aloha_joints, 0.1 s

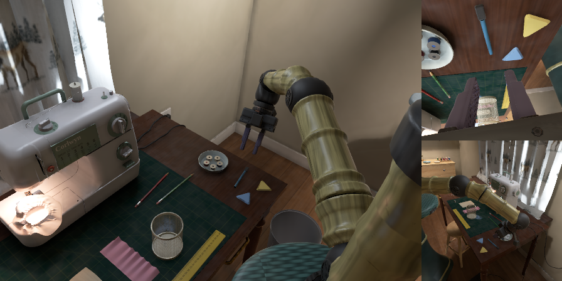R joints 5 74 3 46 14 92 26, 622 21 111, -49 32 -81, -55 -84 0, 32. Torso joints 684. Camera -165 296 812, 76 -14 -64, -13 -99 7
[0.094, 1.291, 0.054, 0.801, 0.242, 1.605, 0.450, 0.29, 0.684]

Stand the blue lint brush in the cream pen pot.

[0.103, 1.368, 0.055, 0.716, 0.256, 1.633, 0.478, 0.29, 0.684]
